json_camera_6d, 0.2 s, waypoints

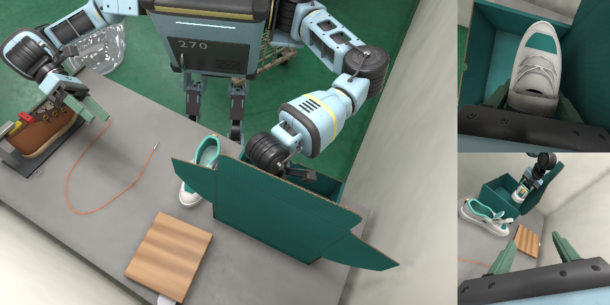R -322 -89 726, 74 67 8, -2 14 -99, 69. L 124 124 776, 22 59 78, -44 77 -46, 76. Base. Camera 1747, 3 -50 -87
{"right": {"position": [-0.322, -0.089, 0.726], "rotation": [0.677, -0.726, -0.118, -0.022, 0.141, -0.990], "gripper": 0.069}, "left": {"position": [0.124, 0.124, 0.776], "rotation": [0.871, 0.244, -0.426, -0.441, 0.772, -0.457], "gripper": 0.076}, "base": [0.000, 0.000, 0.000]}

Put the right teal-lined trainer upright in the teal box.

{"right": {"position": [-0.322, -0.089, 0.726], "rotation": [0.677, -0.726, -0.118, -0.021, 0.141, -0.990], "gripper": 0.069}, "left": {"position": [0.121, 0.124, 0.776], "rotation": [0.866, 0.255, -0.430, -0.451, 0.768, -0.455], "gripper": 0.066}, "base": [0.000, 0.000, 0.000]}
